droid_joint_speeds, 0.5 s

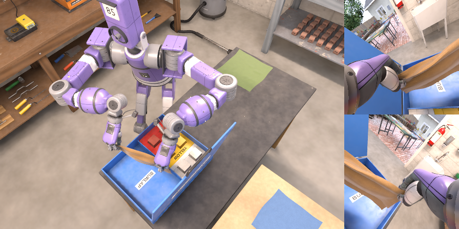R joints 118 19 -82 108 56 -103 95, 512 8 238, 0 0 -100, 98 -22 0, 0, tips 16 43 122, 24 55 125, 6 54 124, -10 43 56. L joints 129 61 -97 106 75 -62 37, 563 234 238, 0 0 -100, -98 21 0, 0, tips 16 -41 123, 23 -54 125, 6 -54 124, -10 -43 56. Torso joints 423. Base. Camera 973 424 1300, -53 -16 -83, -21 98 -6

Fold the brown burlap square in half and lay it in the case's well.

[-0.02, -0.09, -0.01, -0.42, -0.07, -0.03, 0.05, 1.00, 0.000, 0.000, 0.000, 0.000, 0.000, 0.000, 0.000, 0.000, 0.000, 0.000, 0.000, 0.000, -0.19, -0.58, 0.15, -0.97, 0.42, 0.17, -0.91, 1.00, 0.000, 0.000, 0.000, 0.000, 0.000, 0.000, 0.000, 0.000, 0.000, 0.000, 0.000, 0.000, 0.000, 0.000, 0.000, 0.000]
